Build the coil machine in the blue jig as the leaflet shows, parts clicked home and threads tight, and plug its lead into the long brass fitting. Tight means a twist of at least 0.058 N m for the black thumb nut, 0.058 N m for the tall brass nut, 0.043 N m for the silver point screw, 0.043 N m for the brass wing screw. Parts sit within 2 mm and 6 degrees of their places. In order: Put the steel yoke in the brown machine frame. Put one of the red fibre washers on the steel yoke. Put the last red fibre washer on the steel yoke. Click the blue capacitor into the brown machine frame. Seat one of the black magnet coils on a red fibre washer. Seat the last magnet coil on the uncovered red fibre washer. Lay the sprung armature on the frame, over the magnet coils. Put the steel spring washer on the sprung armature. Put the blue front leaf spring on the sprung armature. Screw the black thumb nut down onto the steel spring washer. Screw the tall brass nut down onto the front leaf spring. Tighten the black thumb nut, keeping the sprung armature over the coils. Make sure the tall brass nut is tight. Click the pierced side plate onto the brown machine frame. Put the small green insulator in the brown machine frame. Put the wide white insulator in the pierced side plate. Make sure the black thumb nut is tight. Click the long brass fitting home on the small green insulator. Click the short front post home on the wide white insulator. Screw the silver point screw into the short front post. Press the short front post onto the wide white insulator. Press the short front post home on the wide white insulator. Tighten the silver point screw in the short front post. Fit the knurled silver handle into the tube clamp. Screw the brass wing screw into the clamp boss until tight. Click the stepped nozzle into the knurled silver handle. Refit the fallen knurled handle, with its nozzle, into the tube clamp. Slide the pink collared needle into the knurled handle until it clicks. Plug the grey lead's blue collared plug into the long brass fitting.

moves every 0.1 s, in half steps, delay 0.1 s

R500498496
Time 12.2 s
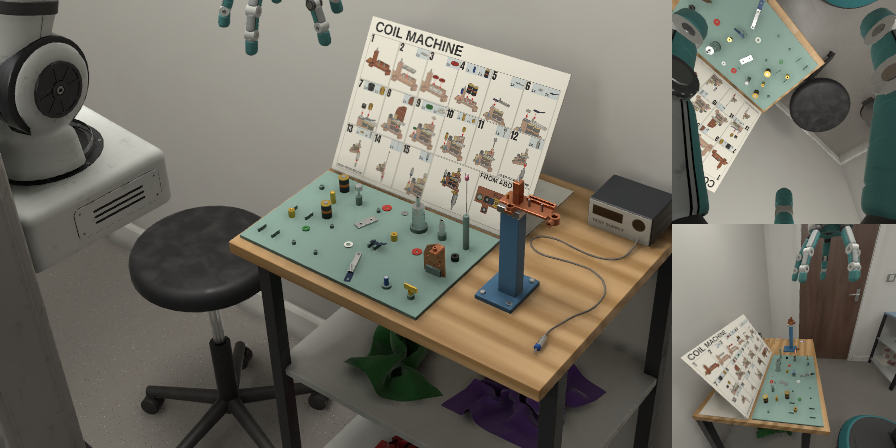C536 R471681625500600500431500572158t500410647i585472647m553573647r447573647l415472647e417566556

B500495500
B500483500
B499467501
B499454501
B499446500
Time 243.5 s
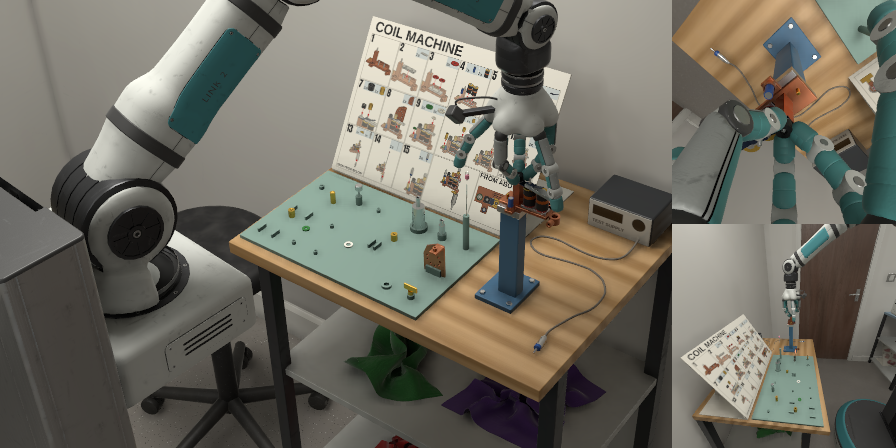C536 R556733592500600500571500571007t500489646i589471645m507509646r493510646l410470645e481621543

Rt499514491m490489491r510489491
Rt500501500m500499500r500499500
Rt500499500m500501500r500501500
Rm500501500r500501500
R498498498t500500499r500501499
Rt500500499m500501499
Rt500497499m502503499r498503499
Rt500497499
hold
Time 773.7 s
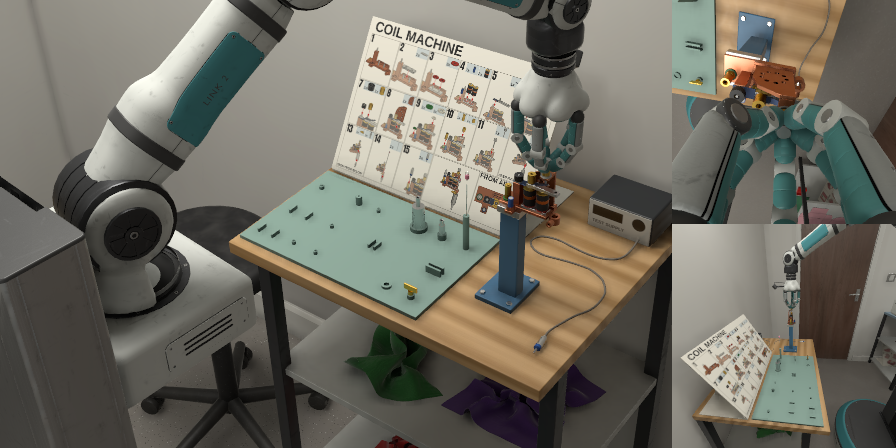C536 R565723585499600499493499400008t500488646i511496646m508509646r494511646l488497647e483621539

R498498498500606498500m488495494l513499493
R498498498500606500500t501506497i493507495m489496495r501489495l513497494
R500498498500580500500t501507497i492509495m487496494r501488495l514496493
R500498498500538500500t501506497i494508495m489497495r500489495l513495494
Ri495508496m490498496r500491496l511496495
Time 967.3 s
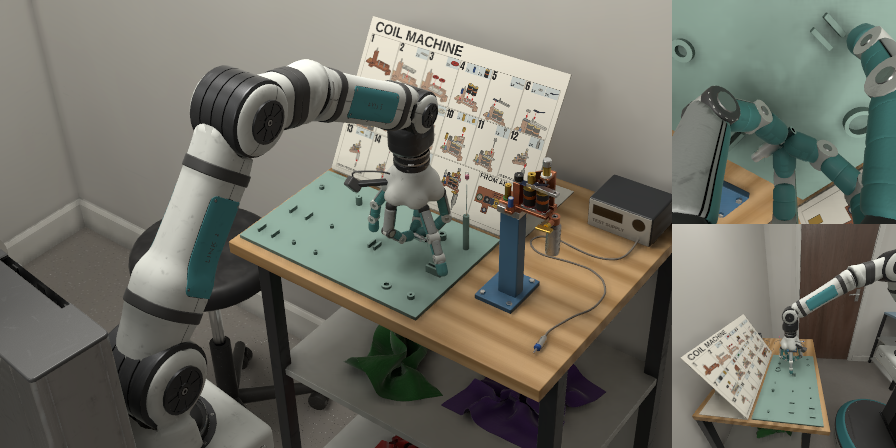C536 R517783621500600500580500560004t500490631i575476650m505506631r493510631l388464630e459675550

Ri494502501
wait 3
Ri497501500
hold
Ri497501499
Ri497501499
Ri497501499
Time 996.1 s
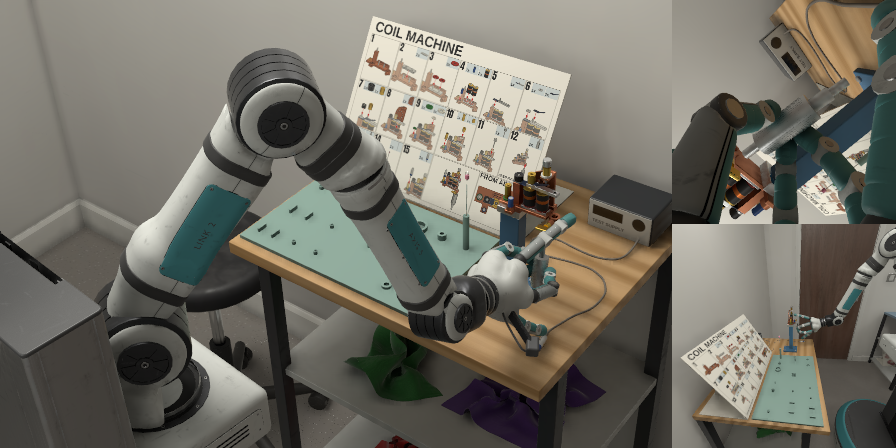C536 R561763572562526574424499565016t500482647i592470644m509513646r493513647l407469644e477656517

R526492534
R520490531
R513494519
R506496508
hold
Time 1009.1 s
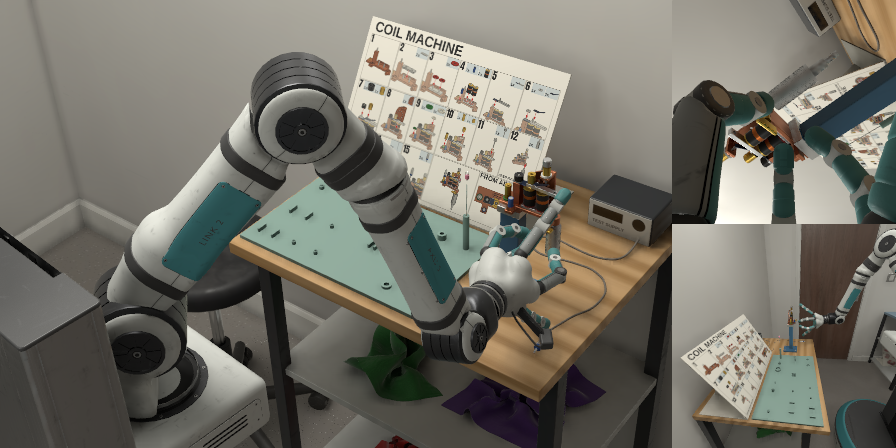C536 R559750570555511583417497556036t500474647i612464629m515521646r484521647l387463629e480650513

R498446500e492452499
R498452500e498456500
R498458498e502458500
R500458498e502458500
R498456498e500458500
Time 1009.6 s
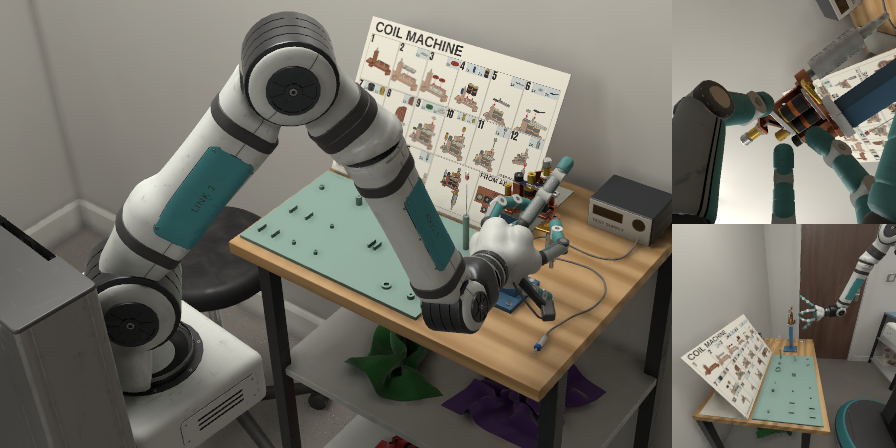C536 R559737570555511583417497556036t500474647i612464629m515521646r484521647l387463629e479638513

R498454498e498458500
R498456498e500458500
R498456500e500458500
R498458500e502460500
R498460498e502460500
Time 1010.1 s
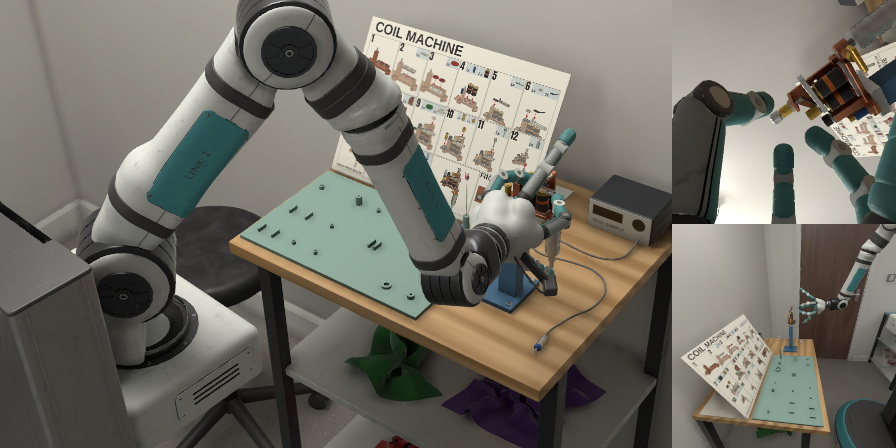C536 R559726570555511583417497556036t500474647i612464629m515521646r484521647l387463629e479627513

R498458498e502460500
R498454498e500458500
R498454498e500456500
R498456498e502458500
R498456498e500458500
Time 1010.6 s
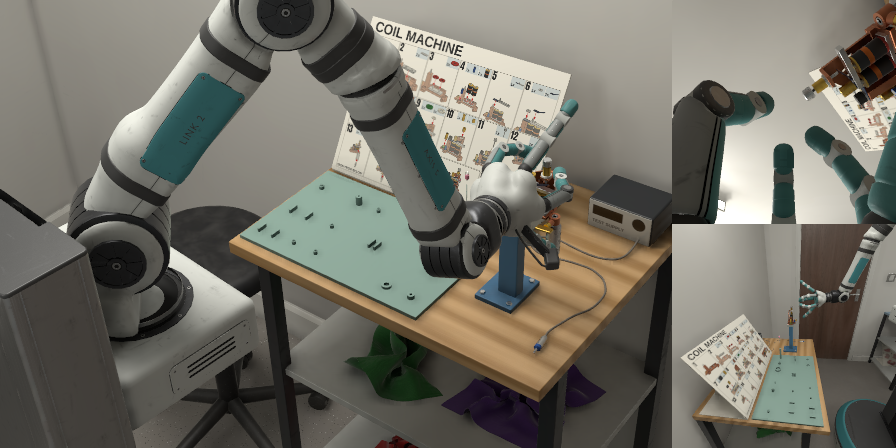C536 R559715570555511583417497556036t500474647i612464629m515521646r484521647l387463629e479616513

R498454500e498458500
R498456500e500458500
R498458498e502460500
R498458498e502460500
R498460498e502460500
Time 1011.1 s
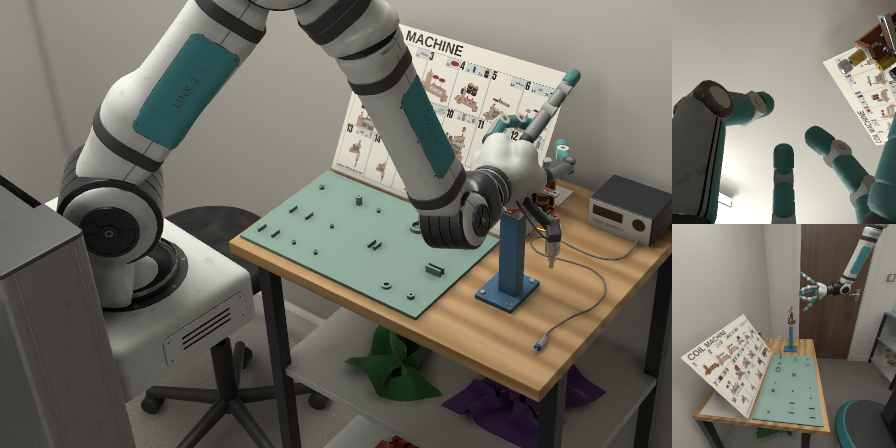C536 R559705570555511583417497556036t500474647i612464629m515521646r484521647l387463629e479607513

R498466498e508464501
R498476498e510474501
R498486498
hold
hold
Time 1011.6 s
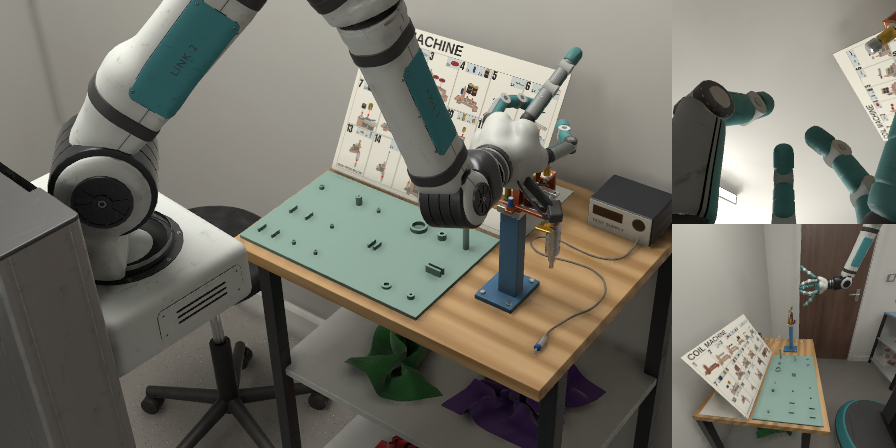C536 R559698570555511583417497556036t500474647i612464629m515521646r484521647l387463629e481599513

hold
hold
R498498498502502502500
R492502493505508514500
R485506487510516527500
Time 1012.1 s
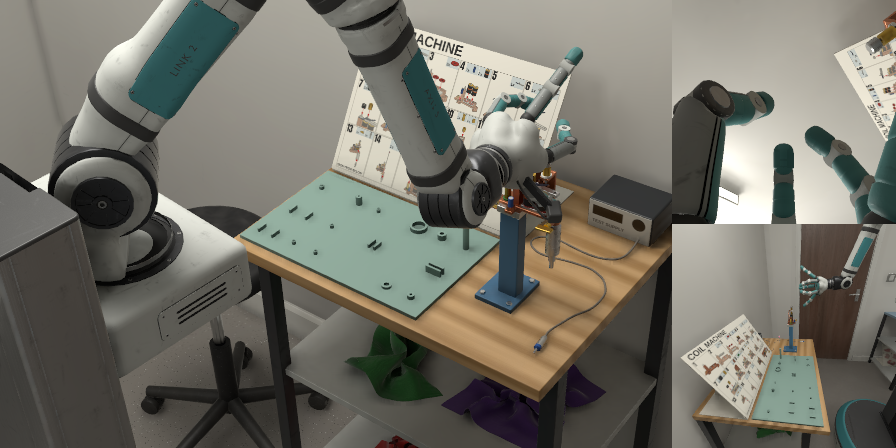C536 R559698569557512581419492558036t500474647i612464629m515521646r484521647l387463629e480598513

R485508483517526543500
R487514485522532555500
R491518489526538558500
R495518490530540558500
R499518492534540558500
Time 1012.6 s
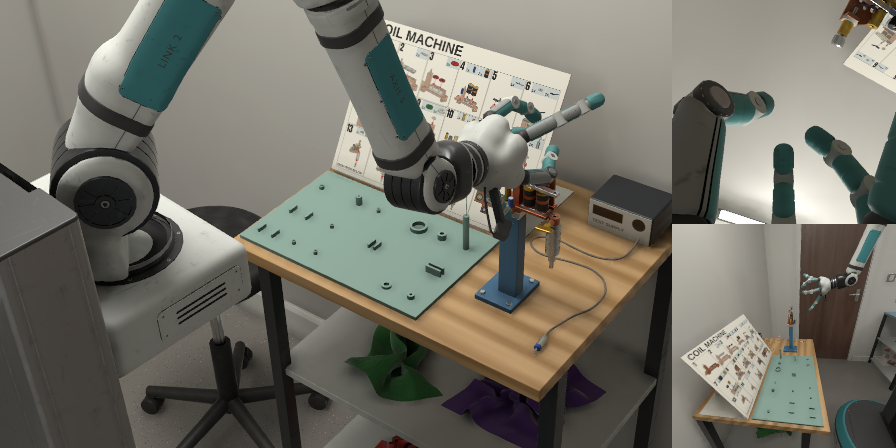C536 R557702566569525568448451570036t500474647i612464629m515521646r484521647l387463629e474594515

R502518494536542556500
R502518498536544554500
R502516498537544550500
R502514498539546548500
R504514498541546545500
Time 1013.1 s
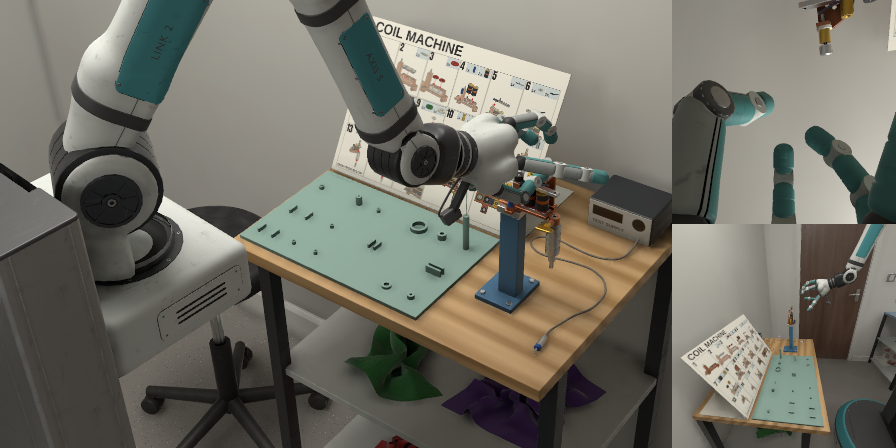C536 R558708564576541551508417555036t500474647i612464629m515521646r484521647l387463629e468591519

R506512500541548543500
R506514500543548543500
R504512500543548541500
R504512500543550539500
R504512500544552537500
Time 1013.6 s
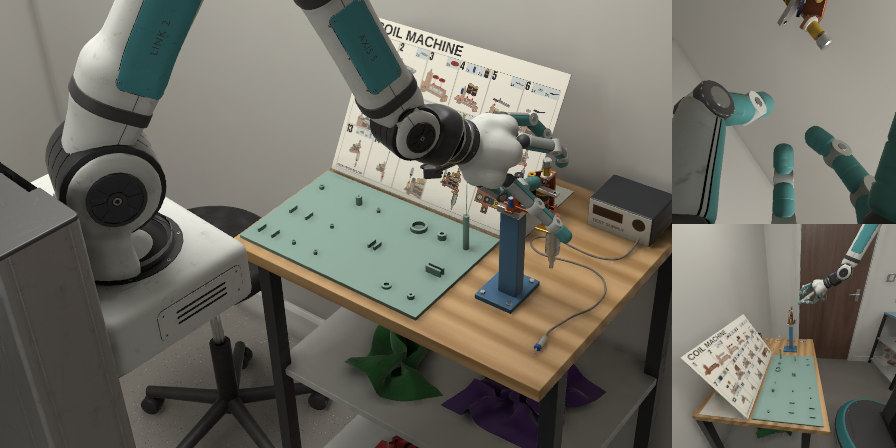C536 R560713564576556534560420499036t500474647i612464629m515521646r484521647l387463629e465590523

R504512500544552535500
R506512500544552535500
R506510500544552535500
R506510500544554533500
R506510500544554531500
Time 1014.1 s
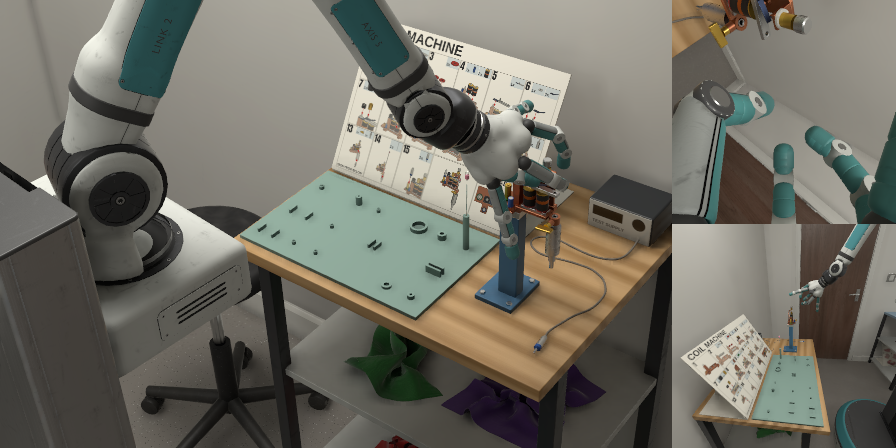C536 R561716564570567524567450445036t500474647i612464629m515521646r484521647l387463629e465590525

R504512500544554531500
R506510498544554531500
R506510498544556531500
R506512500544556529500
R506512502542556529500
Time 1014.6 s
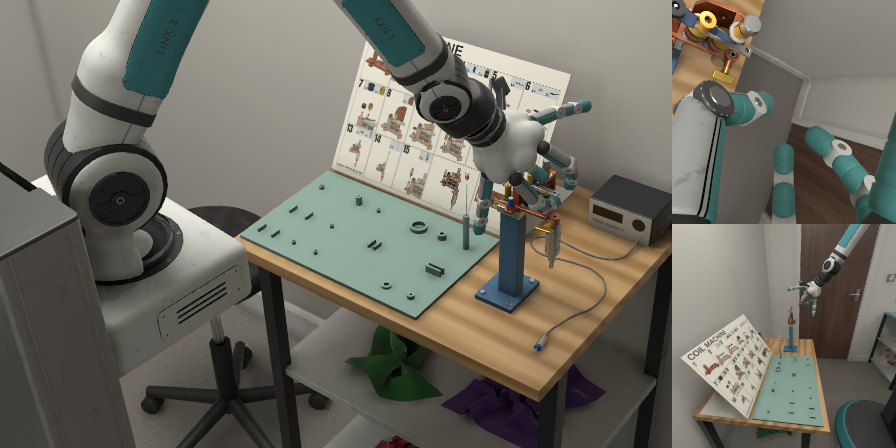C536 R563720565561577520534498406036t500474647i612464629m515521646r484521647l387463629e467592526

R506510500542556529500
R506510500540550528500
R504510500534546526500
R504510500534546526500
R506510502536552528500
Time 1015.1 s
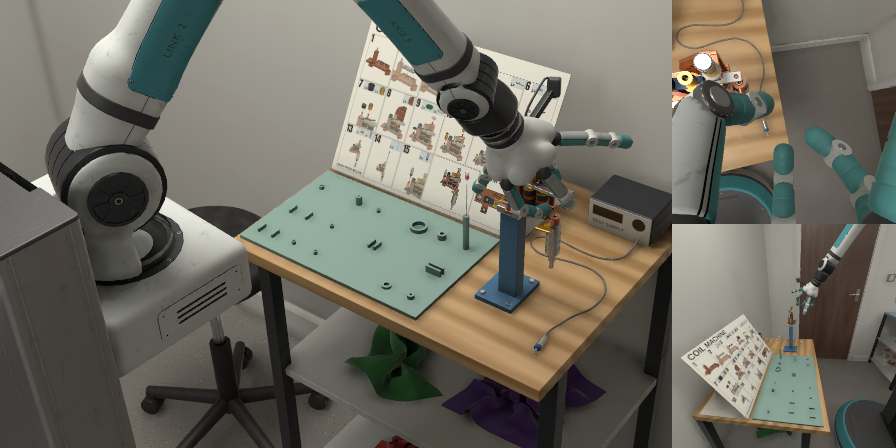C536 R564724565549584523478538410036t500474647i612464629m515521646r484521647l387463629e471594526

R506512502538556532500
R508512501540556532500
R506514504540556532500
R506514504540556533500
R508514505540556533500
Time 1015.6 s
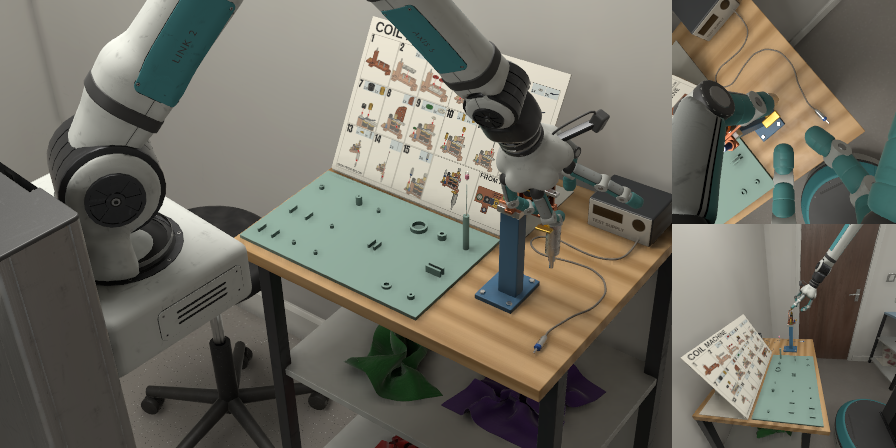C536 R566728567538587532427549453036t500474647i612464629m515521646r484521647l387463629e477598525

R508516507540556535500
R509516513536550532500
R509518519528536524500
R507520522517522517500
R507516520508510507500
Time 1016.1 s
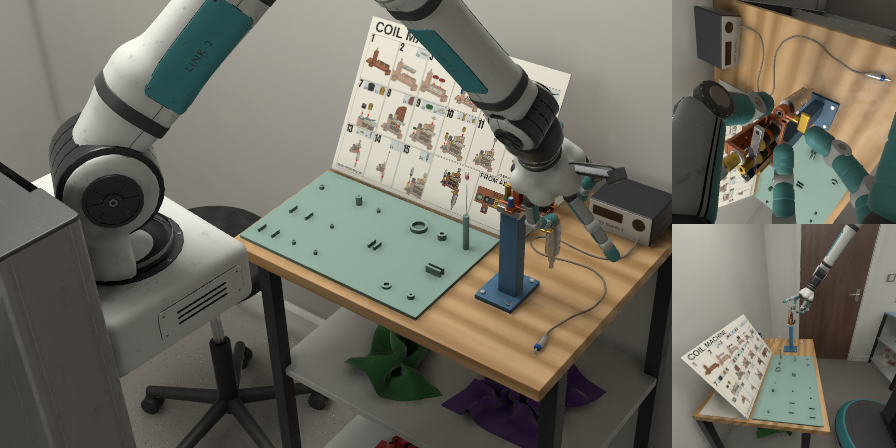C536 R569734571530585543406534498036t500474647i612464629m515521646r484521647l387463629e484604525

R505510514
R502504506
R498500500
hold
hold
R500498502500504502500
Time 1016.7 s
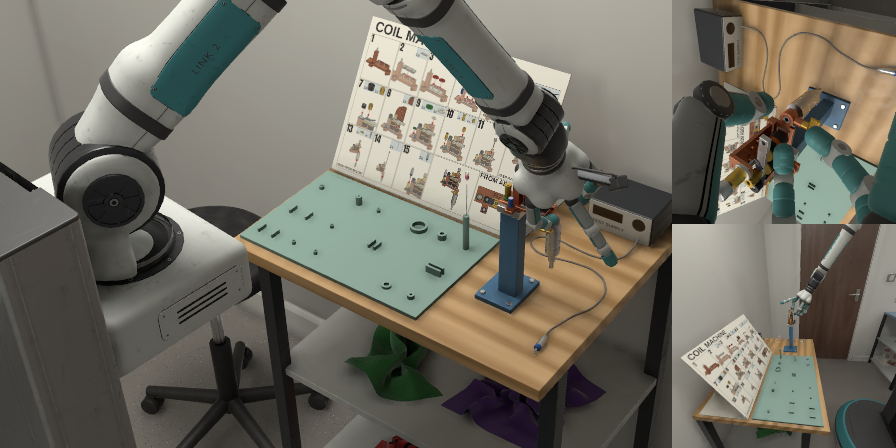C536 R569735573530585544406534500036t500474647i612464629m515521646r484521647l387463629e486606526

R502500504502508504500
R502500502502510504500
R500498498504510504500
hold
hold
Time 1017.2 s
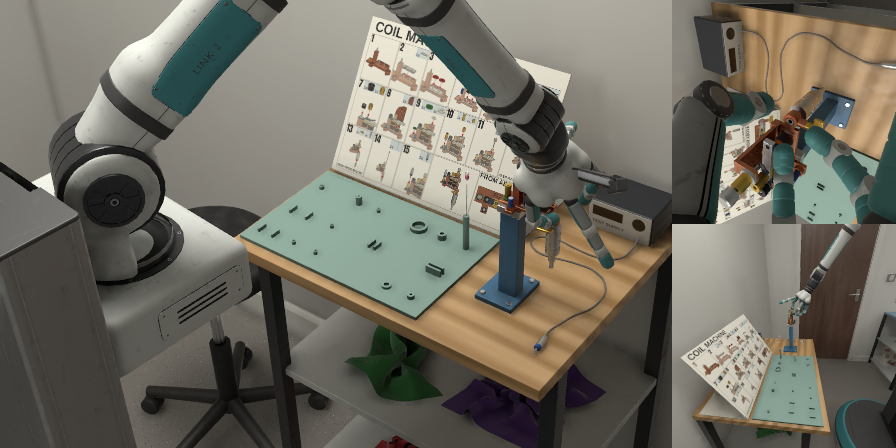C536 R570735574531585544405531508036t500474647i612464629m515521646r484521647l387463629e486606526

hold
R498498500502510506500
R498498500507518510500
R498498498505514508500
hold
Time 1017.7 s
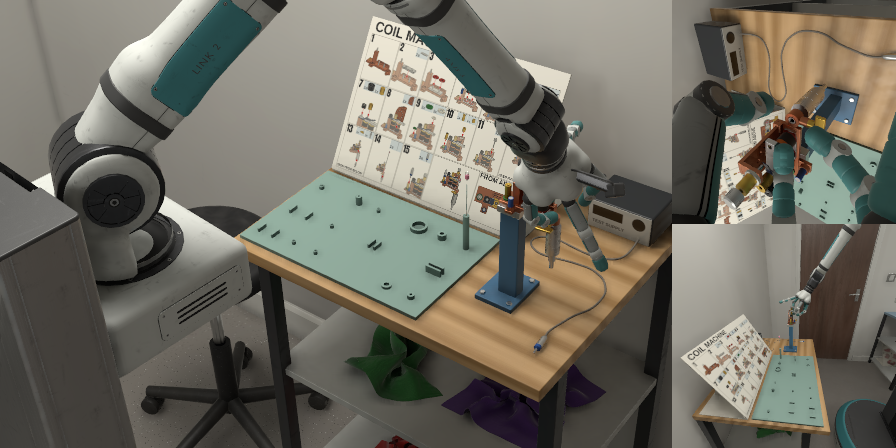C536 R570735574531585543405527514036t500474647i612464629m515521646r484521647l387463629e486606526

hold
hold
R498498500504508504500
R498498500506514506500
hold
